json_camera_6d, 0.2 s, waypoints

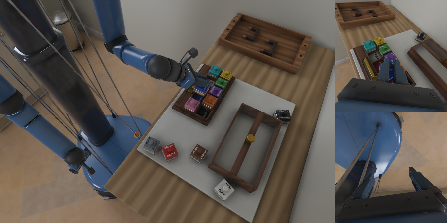R -449 267 1047, -24 35 91, -46 78 -42, 94. L 142 -122 794, 76 10 64, 31 81 -50, 16. Base. Camera 1568, -1 -52 -85
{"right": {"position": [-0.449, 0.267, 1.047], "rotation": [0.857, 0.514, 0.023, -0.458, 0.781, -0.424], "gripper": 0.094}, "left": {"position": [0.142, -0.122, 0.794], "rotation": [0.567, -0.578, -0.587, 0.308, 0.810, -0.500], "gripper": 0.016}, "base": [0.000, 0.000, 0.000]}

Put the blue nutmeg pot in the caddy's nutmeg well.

{"right": {"position": [-0.449, 0.267, 1.047], "rotation": [0.857, 0.514, 0.023, -0.458, 0.781, -0.424], "gripper": 0.094}, "left": {"position": [0.135, -0.122, 0.795], "rotation": [0.566, -0.582, -0.585, 0.316, 0.808, -0.498], "gripper": 0.000}, "base": [0.000, 0.000, 0.000]}
